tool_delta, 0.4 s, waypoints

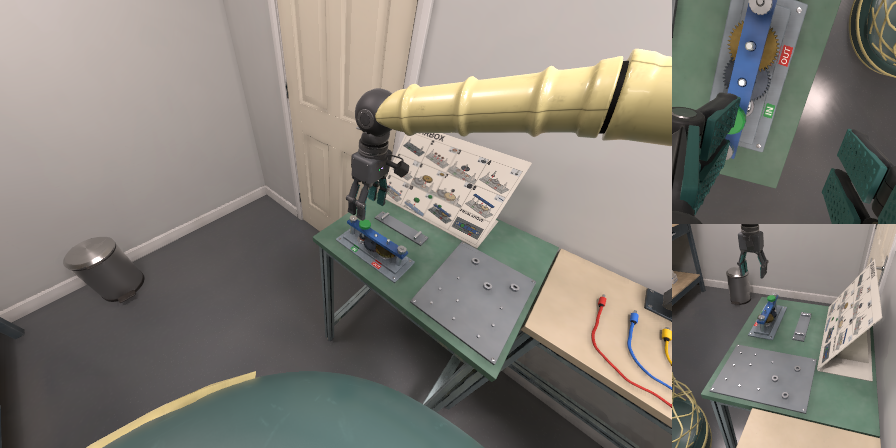R 81 416 515, 0 100 0, -70 0 -71, 70. Camera 640, 0 69 73, 100 0 0

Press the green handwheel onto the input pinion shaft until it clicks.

done
